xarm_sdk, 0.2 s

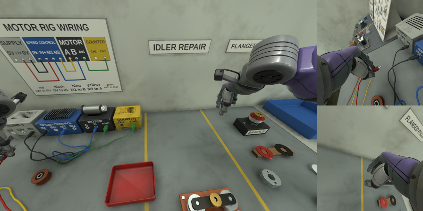R 456 -309 193, 0 0 -100, 87 -50 0, 26, tips 15 26 124, 23 67 125, 6 67 125, -10 40 66. L 454 441 113, 0 1 -100, 11 -99 -1, 6, tips 14 -33 125, 24 -56 126, 6 -53 126, -10 -42 56. Base. Camera 183 -16 444, 79 -15 -59, -18 -98 0
right.set_servo_cartesian([455.8, -308.5, 192.8, -179.9, 0.2, 60.1])
right.set_gripper_position(234)
right.move_thumb(15.0, 25.7, 124.3)
right.move_index(23.3, 66.9, 124.8)
right.move_middle(6.1, 67.2, 125.2)
right.move_ring(-10.0, 40.3, 66.2)
left.set_servo_cartesian([454.5, 441.0, 112.6, -179.5, -0.2, 6.5])
left.set_gripper_position(53)
left.move_thumb(14.4, -33.5, 125.4)
left.move_index(24.0, -55.5, 125.7)
left.move_middle(5.8, -53.4, 125.5)
left.move_ring(-10.1, -42.3, 55.8)
base.move(0.0, 0.0, 0.0)

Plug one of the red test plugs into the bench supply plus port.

right.set_gripper_position(232)
right.move_thumb(15.1, 26.1, 124.2)
right.move_index(23.3, 66.8, 124.8)
right.move_middle(6.0, 67.7, 125.1)
right.move_ring(-10.0, 40.1, 65.9)
left.set_servo_cartesian([458.7, 430.9, 112.6, -180.0, -0.1, 0.5])
left.set_gripper_position(0)
left.move_thumb(15.9, -50.7, 120.0)
left.move_index(22.3, -47.7, 122.9)
left.move_middle(5.4, -46.3, 122.2)
left.move_ring(-10.1, -42.3, 55.7)
